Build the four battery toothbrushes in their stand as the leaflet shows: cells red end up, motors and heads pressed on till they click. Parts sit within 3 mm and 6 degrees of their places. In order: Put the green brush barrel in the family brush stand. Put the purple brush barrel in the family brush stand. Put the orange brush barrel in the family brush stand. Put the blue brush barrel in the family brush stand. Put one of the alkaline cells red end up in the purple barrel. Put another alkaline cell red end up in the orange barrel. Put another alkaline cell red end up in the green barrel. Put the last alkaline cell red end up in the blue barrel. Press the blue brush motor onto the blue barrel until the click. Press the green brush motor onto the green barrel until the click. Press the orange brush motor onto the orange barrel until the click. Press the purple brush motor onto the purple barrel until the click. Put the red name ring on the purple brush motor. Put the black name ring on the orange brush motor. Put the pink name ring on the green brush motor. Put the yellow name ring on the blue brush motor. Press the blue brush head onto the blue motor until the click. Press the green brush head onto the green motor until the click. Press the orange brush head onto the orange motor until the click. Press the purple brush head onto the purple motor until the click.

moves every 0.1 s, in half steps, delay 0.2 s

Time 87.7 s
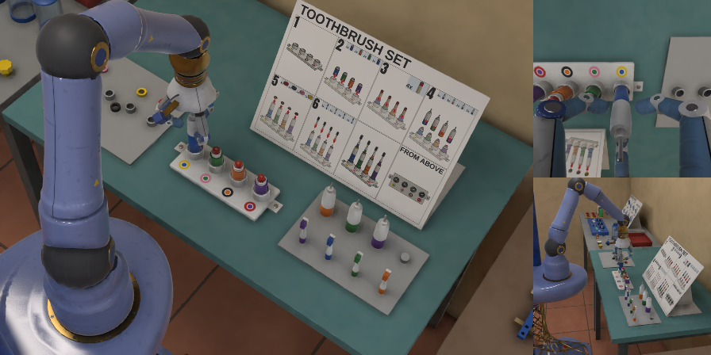C556 R475808492500600500460500592038t500473632i523513633m476513633e441698435

R506436496
R516458492
R542474480
R566480463
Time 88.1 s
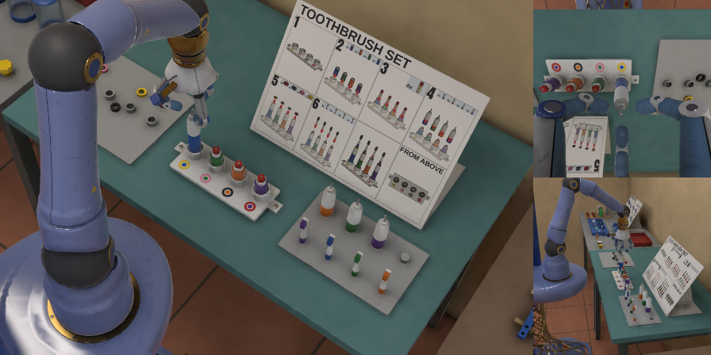C556 R476795491500600500460500592038t500473632i523513633m476513633e440696428

R586486453
R593492449
R597498447
R595500447e526506514
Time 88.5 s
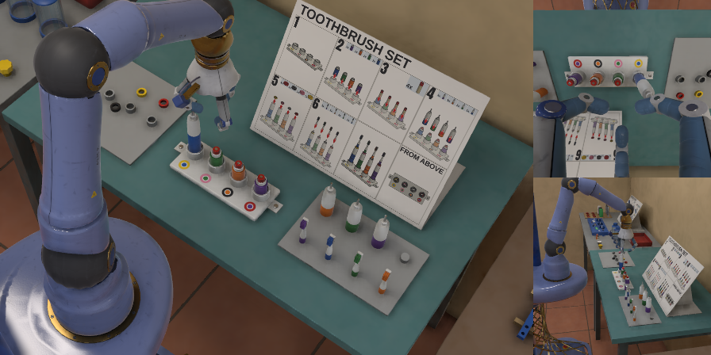C556 R491791483500600500460500592038t500473632i523513633m476513633e445695427

R595504445e528510518
R597506447e536514520
R597508447e542518520
R597508447e548520520
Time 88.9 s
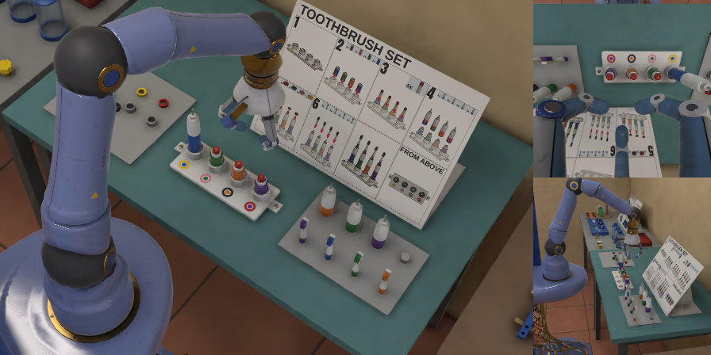C556 R512791472499600500460500592038t500473632i523513633m476513633e452698430

R595512447e552522517
R595516445e558526515
R595520447502500498500e564532513
R591524449e564536511
